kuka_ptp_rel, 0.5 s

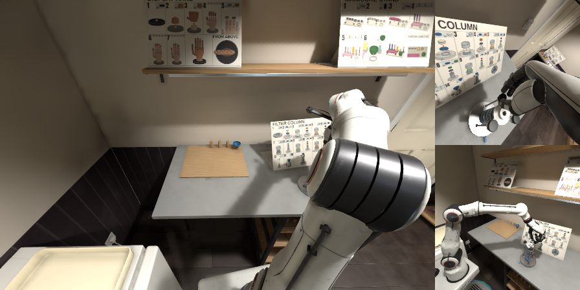R joints 45 10 87 -33 58 13, 492 -479 1127, -2 -1 -100, 41 -91 0, 16, tips 21 48 176, 33 85 178, 9 85 178, -14 57 94, -30 56 84. Torso joints 469. Base. Camera 28 140 1553, 81 -14 -57, -17 -99 0

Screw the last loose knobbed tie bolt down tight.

PTP_REL {A1 8.07, A2 2.13, A3 -2.70, A4 30.81, A5 1.24, A6 -52.34}
GRIP(16.2)
